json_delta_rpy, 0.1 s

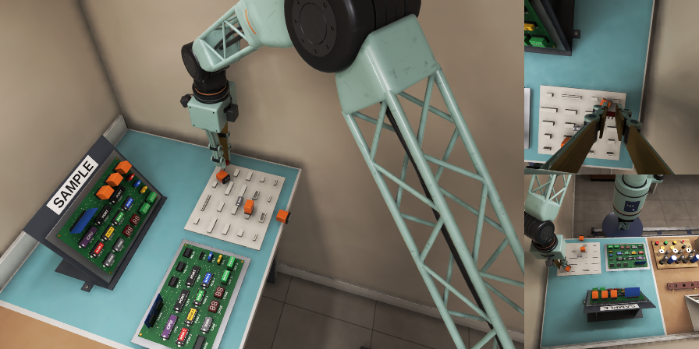R 740 -508 82, -1 -1 -100, -3 -100 1, 19. Camera 388 162 907, 20 -60 -77, -95 -31 -1

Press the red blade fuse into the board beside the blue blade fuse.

{"arm": {"position": {"x": 0.6, "y": 5.0, "z": 0.2}, "rotation": {"roll": 1.2, "pitch": -0.3, "yaw": 7.9}, "grip": 0.09}}
